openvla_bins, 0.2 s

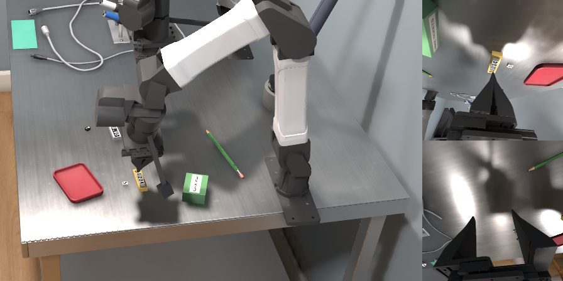R -82 -160 1571, -6 79 62, 22 61 -76, 75. L -145 54 1403, -24 37 90, -95 10 -30, 0. Camera 939, 9 -79 -61

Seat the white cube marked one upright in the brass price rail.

128 128 128 128 128 128 255 128 130 127 128 127 127 0
